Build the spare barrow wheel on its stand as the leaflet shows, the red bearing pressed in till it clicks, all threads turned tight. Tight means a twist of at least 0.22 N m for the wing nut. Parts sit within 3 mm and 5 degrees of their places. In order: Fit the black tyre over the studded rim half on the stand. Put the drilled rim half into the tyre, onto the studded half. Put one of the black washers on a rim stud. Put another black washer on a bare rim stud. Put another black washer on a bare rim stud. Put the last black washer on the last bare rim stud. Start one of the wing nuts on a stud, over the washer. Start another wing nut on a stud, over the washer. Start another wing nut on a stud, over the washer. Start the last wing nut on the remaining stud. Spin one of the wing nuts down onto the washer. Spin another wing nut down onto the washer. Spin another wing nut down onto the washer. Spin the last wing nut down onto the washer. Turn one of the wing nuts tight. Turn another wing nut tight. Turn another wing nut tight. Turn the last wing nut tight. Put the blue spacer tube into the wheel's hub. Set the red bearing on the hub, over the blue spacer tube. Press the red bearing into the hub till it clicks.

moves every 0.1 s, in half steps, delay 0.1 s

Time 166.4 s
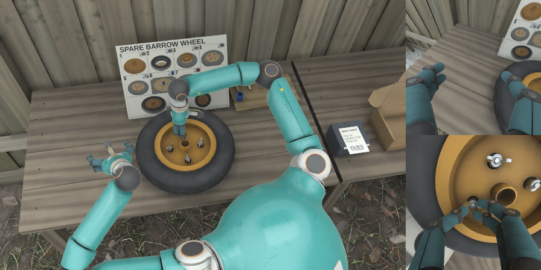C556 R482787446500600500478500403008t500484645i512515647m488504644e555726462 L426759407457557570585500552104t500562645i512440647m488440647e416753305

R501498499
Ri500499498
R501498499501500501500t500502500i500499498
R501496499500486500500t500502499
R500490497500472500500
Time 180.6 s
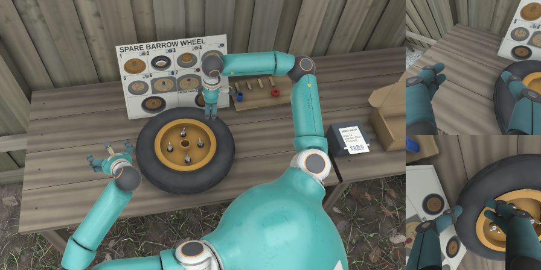C556 R514776466499600500498500400040t500470646i512528647m488528647e588727469 L427759407457557570585500552104t500562645i512440647m488440647e416753305

R589514592501530499500
R583526595500530500500
R576536596500528500500
R565540590500524497500
R551538579501520499500
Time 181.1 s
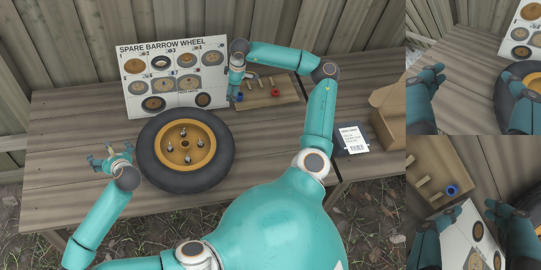C556 R535784492500600499472499404040t500470646i512528647m488528647e606733468 L427759407457557570585500552104t500562645i512440647m488440647e416753305

R533534552501514499500
R520528528501508499500
R507518510
R500512503
hold
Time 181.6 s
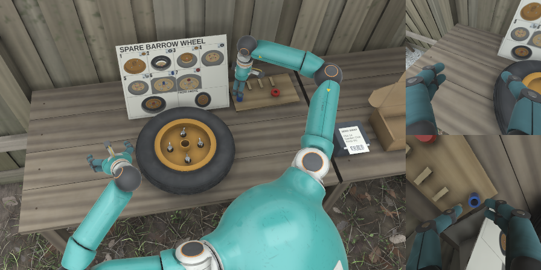C556 R540790500500600500465500406040t500470646i512528647m488528647e608735469 L427759407457557570585500552104t500562645i512440647m488440647e416753305

hold
hold
hold
R503514500
R506528500
R504534501e507504499
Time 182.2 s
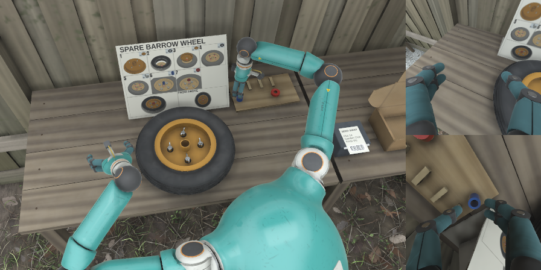C556 R541793500501600500465500406040t500470646i512528647m488528647e608736469 L427759407457557570585500552104t500562645i512440647m488440647e416753305

R500532500e503504500
R499520499e503504500
Re500500500
hold
hold
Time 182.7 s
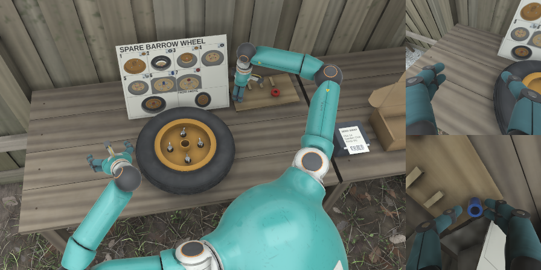C556 R541798500500600500465500406040t500470646i512528647m488528647e609737469 L427759407457557570585500552104t500562645i512440647m488440647e416753305

Rt500505500i500495500m500496500
Ri500494500m500495500
Rt500505500m500495500
Rt500505500i500494500m500495500
Rt500505500i500494500m500495500
Rt500505500i500494500m500495500
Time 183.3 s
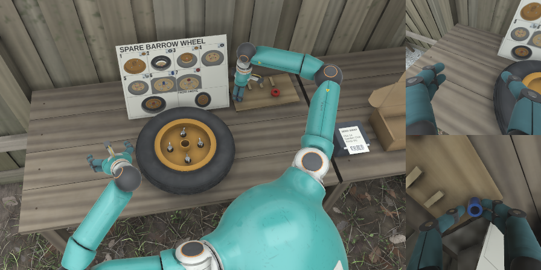C556 R541798500500600500465500406026t500478646i512521647m488521647e609737469 L427759407457557570585500552104t500562645i512440647m488440647e416753305

Rt500505500i500494500m500495500
Rt500505500i500494500m500495500
Rt500500499i500499499m500495500
Rt500503498i500496498m500498499
Rt500509497i500493497m500495498
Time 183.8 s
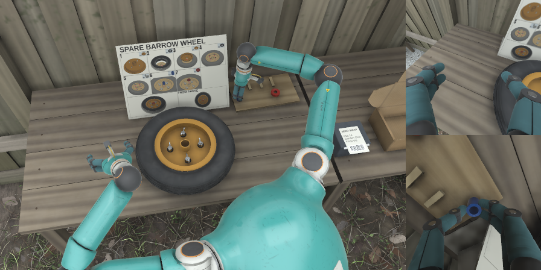C556 R541798500500600500465500406020t500479646i512517647m488516647e609737469 L427759407457557570585500552104t500562645i512440647m488440647e416753305

Rt500514495i500490497m500493497
R500496500t500513496
R500478500i500490497
R499456496m500492497
R492438483500492500500t500509497i500491497m500494498
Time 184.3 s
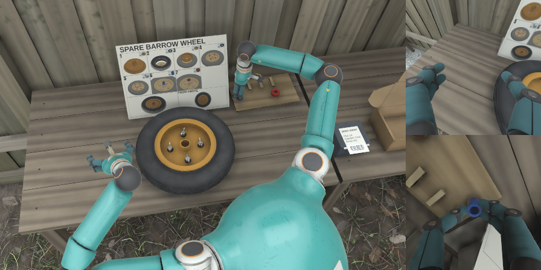C556 R541793499501600500465500406018t500482645i512517647m488517647e609736468 L427759407457557570585500552104t500562645i512440647m488440647e416753305

R479428465500482500500
R460432435500466500500
R446438412500454500500
R439446402500450500500e460472500
R433454400499448501500e449470500
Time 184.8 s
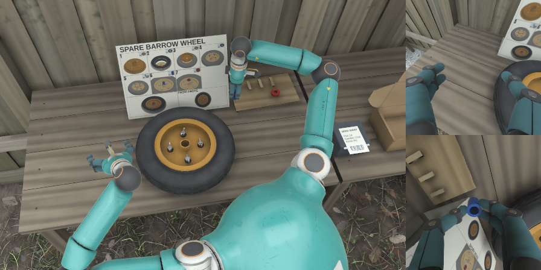C556 R530776481500600501497501400018t500482645i512517647m488517647e602729468 L427759407457557570585500552104t500562645i512440647m488440647e416753305

R426472398497446500500e435478503
R419488400499444499500e424484503
R415498401500442500500e412488500
R412502404499442501500e407490494
R411504408499444501500
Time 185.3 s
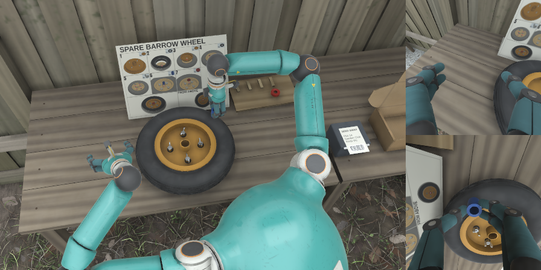C556 R508772454500600500549500413018t500482645i512517647m488517647e581725468 L427759407457557570585500552104t500562645i512440647m488440647e416753306

R409502412500444500500
R412500421500448500500
R422502434499456501500
R443504455500468503500
R467506473500480503500
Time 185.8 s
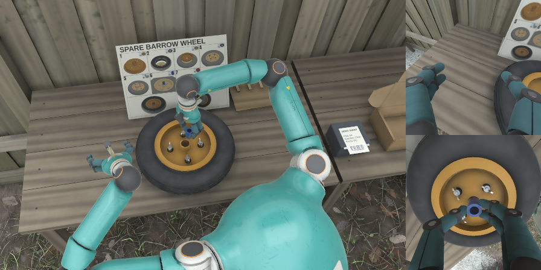C556 R487773434501600500581500442018t500482645i512517647m488517647e556725462 L426759407457557570585500552104t500562645i512440647m488440647e416753306

R486506489
R494506497500498500500
hold
R500502500
hold
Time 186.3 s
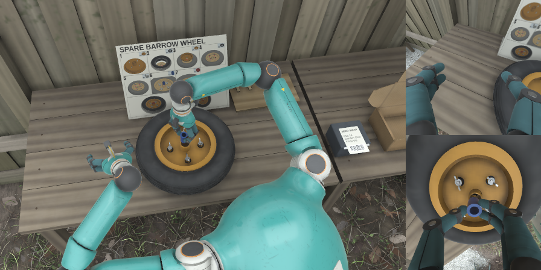C556 R485774433500600500583500445018t500482645i512517647m488517647e553726461 L427759407457557570585500552104t500562645i512440647m488440647e416753306

hold
R503514500499500501500
R503528497
R504530499497500500500
R501526499
R500528500
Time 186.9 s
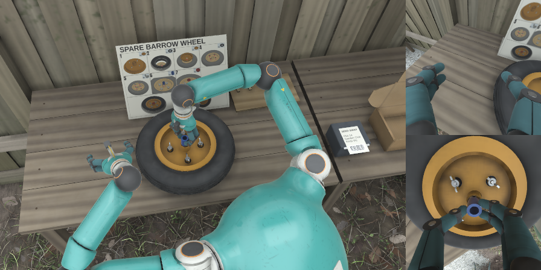C556 R486780432500600498584499445018t500482645i512517647m488517647e554729463 L427759407457557570585500552104t500562645i512440647m488440647e416753306

R500530500
R500520500
hold
Rt500511496m500492497
Rt500512496i500490497m500491497
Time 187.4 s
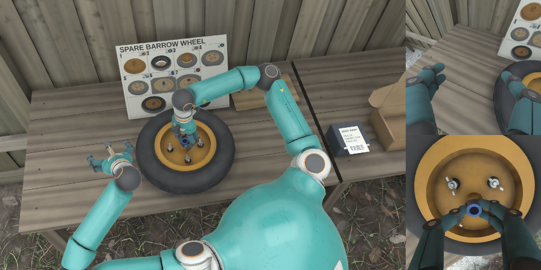C556 R486783432500600499584499445018t500481645i512516646m488516647e554730463 L427759407457557570585500552104t500562645i512440647m488440647e416753306

Rt500510497i500492498m500493498
Rt500503499i500497499m500498499
R499502501t500499500i500501500m500501500
Rt500498500i500502500m500503500
R501496501t500497500i500504500m500504500e504490499
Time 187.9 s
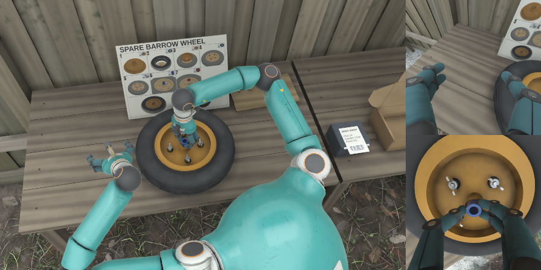C556 R486784432500600499583499445021t500479646i512517646m488518647e554730463 L427759407457557570585500552104t500562645i512440647m488440647e416753306

R510478507500504500500t500496500i500505500m500505500
R524458518500512500500t500488499i500513500m500512500
R558468544500526500500t500487499i500514500m500514500
R588486568500538500500t500490500
R605496582500544500500t500495500
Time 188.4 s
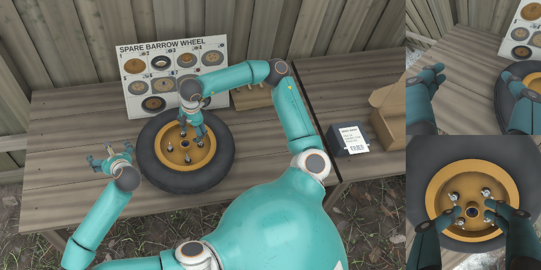C556 R497777441499600499572500431047t500467645i512531647m488531647e568727467 L426759407457557570585500552104t500562645i512440647m488440647e416752305

R606498583501548499500
R605498582500548497500e619500506
R605498582499546499500
R605500582500546500500
R606506583501546499500
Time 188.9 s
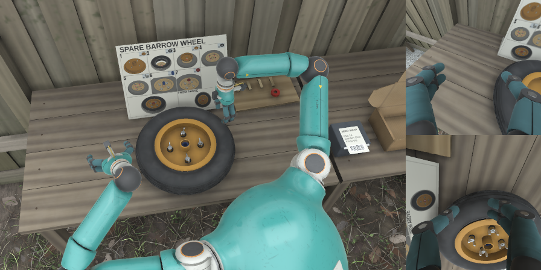C556 R526777464499600499535500406052t500465645i512534646m488534647e600729468 L427759407457557570585500552104t500562645i512440647m488440647e416753305

R605516582500546497500
R603524581500546497500
R603528581501546499500
R603530581501546499500
R602530579501546499500
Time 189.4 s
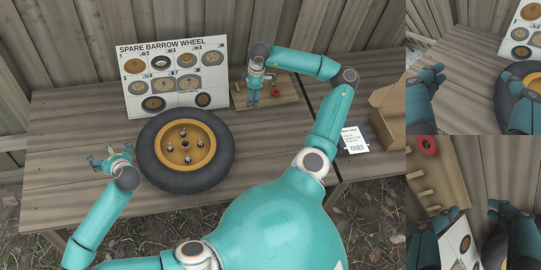C556 R554783486499600499492499400052t500465645i512534646m488534647e624734462 L427759407457557570585500552104t500562645i512440647m488440647e416753305

R602530579501546499500
R596528573501542499500
R585526565501536499500
R557524545500526500500
R531522525500514500500
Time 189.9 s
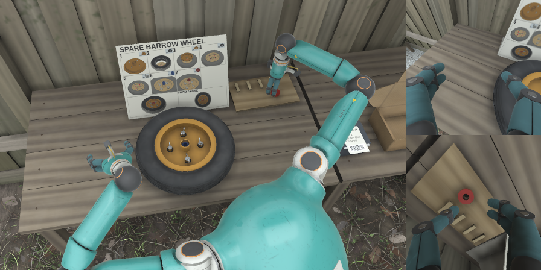C556 R577791505500600499458499409052t500465645i512534646m488534647e634737456 L427759407457557570585500552104t500562645i512440647m488440647e416753305

R511518511501506499500
R503512503
hold
hold
hold
R501516499
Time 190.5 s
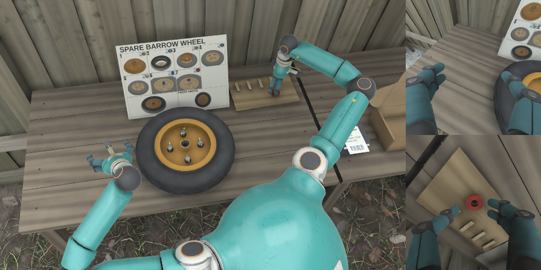C556 R579793506500600500455500411052t500465645i512534646m488534647e634737456 L427759407457557570585500552104t500562645i512440647m488440647e416753305

R501530499
R503534500
R501532501
R500520500
hold
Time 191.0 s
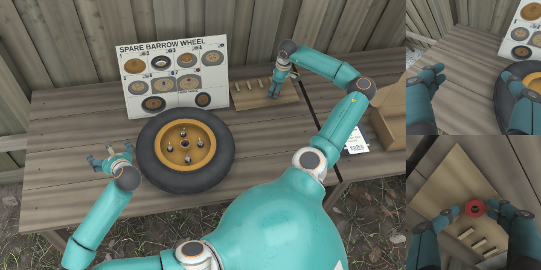C556 R579801506500600500455500411052t500465645i512534646m488534647e634738456 L427759407457557570585500552104t500562645i512440647m488440647e416753305

hold
Rt500504500i500496500m500496500
Rt500505500i500495500m500495500
hold
Rt500505500i500495500m500495500
Rt500505500i500495500m500495500
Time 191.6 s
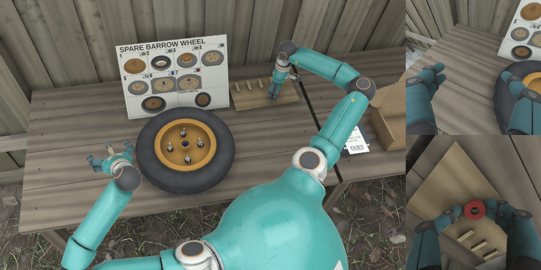C556 R579801506500600500455500411042t500470645i512529647m488529647e634738456 L427759407457557570585500552104t500562645i512440647m488440647e416753305

Rt500505500i500495500m500495500
Rt500505500i500495500m500495500
Rt500505500i500495500m500495500
Rt500505500i500495500m500495500
Rt500507498i500495499m500495499
Rt500522491i500483494m500483494
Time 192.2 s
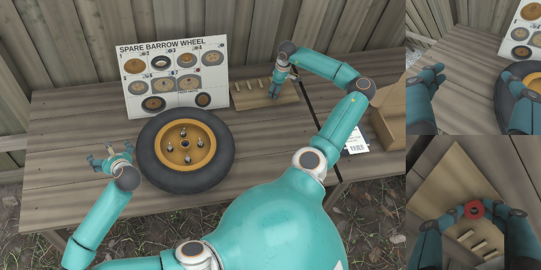C556 R579801506500600500455500411031t500476646i512523647m488523647e634738456 L427759407457557570585500552104t500562645i512440647m488440647e416753305

Rt500535481i500473488m500473488
R500496500t500539477i500469485m500469485
R500478500i500468485m500469486
R497456497500498500500
R482442484500492500500t500537479
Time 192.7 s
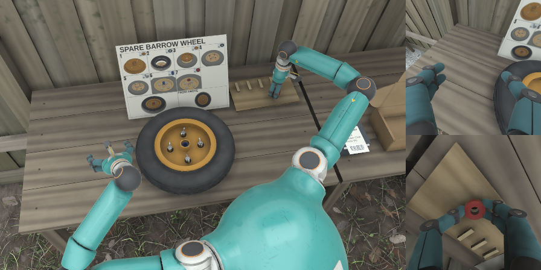C556 R579798506500600500455500411026t500479644i512523646m488522646e634737456 L427759407457557570585500552104t500562645i512440647m488440647e416753305

R460438469500482500500i500467485
R431450448500470500500
R408464431500462500500
R401470424500458500500
R400470422500456500500
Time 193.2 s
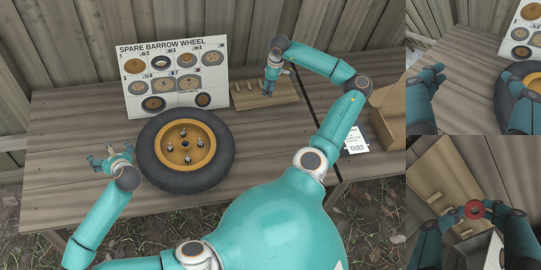C556 R562785493500600501479501402026t500479644i512523646m488522646e627736460 L427759407457557570585500552104t500562645i512440647m488440647e416753305

R400470422497456500500e435486531
R400470422497456500500
R400472422500454500500
R400478422500454500500
R397486422499456501500
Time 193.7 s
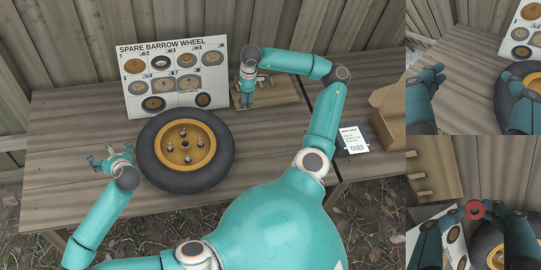C556 R536777472501600501521500402026t500479644i512523646m488522646e606733468 L427759407457557570585500552104t500562645i512440647m488440647e416753306

R398494421499456501500e397490516
R398500421499456501500e394488507
R398502421500456500500e388490499
R398502421500454500500e383494490
R400500422499456501500
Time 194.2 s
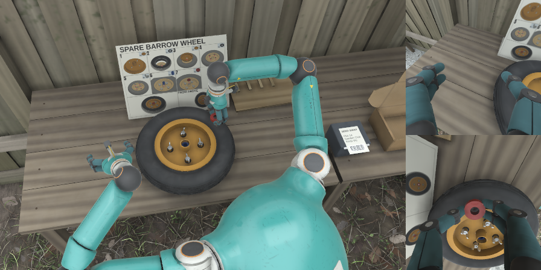C556 R508776450501600500559500420026t500479644i512523646m488522646e575730469 L427759407457557570585500552104t500562645i512440647m488440647e416753306

R408502428499460501500
R419504436501464501500
R442502456501474501500
R466504475499484501500
R486508489
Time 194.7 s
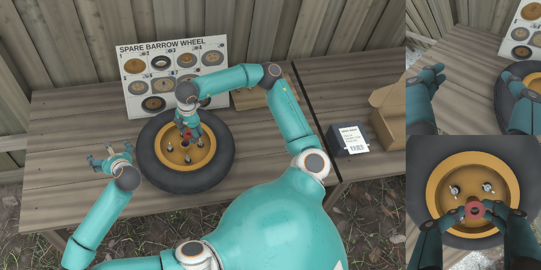C556 R487776433501600500582500442026t500479644i512523646m488522646e554731463 L426759407457557570585500552104t500562645i512440647m488440647e416753306

R494508497
hold
R500502500
hold
hold
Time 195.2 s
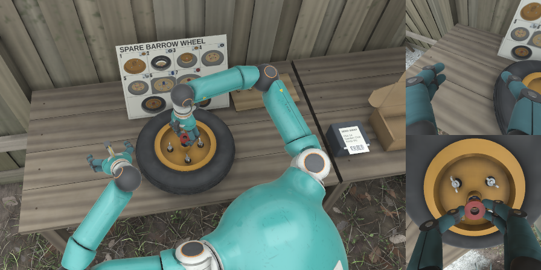C556 R486778432500600500583500444026t500479644i512523646m488522646e553731463 L427759407457557570585500552104t500562645i512440647m488440647e416753305

R499512501500500497500
R497524500500500494500
R497526500
R500520500500500497500
R501518499t500536480i500467484
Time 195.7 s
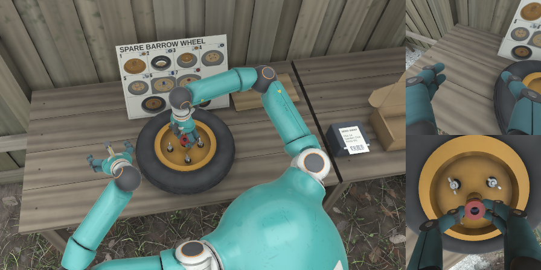C556 R485782433503600500583497444026t500479644i512523646m488522646e551734463 L426759407457557570585500552104t500562645i512440647m488440647e416753305

R500518500
R500518500
R500516500
R500522500
R500526500
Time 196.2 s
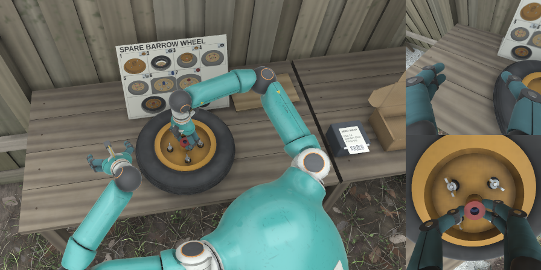C556 R486785432503600500583497444026t500479644i512522646m488521646e551735463 L427759406457557570585500552104t500562645i512440647m488440647e416753305

R500526503t500537479i500469487
R500526503
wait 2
R500528503
R500530503
hold
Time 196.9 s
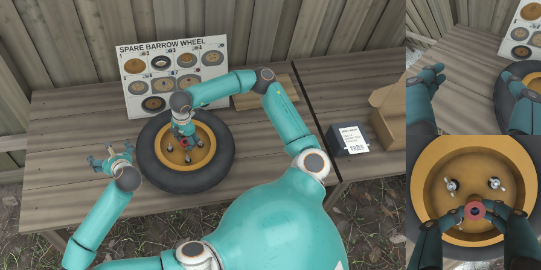C556 R485786432503600500583498444025t500480644i512523646m488521645e551735464 L427759406457557570585500552104t500562645i512440647m488440647e416753305

hold
R500530503
R501532504
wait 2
R501522504
R503512503
R501504501
R501496501
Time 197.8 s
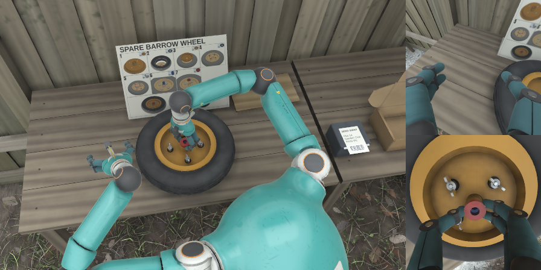C556 R485785432503600499583497444025t500480644i512523646m488521645e551735463 L427759406457557570585500552104t500562645i512440647m488440647e416753305

R501496501
hold
R501498501
hold
R501500501
R501506501
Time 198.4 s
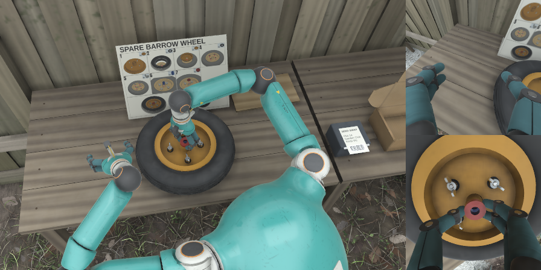C556 R486785432503600500583497444025t500480644i512523646m488521646e551735463 L426759407457557570585500552104t500562645i512440647m488440647e416753305

R501514501
R501518501
R501524501
R501530501
R500534503e500510503
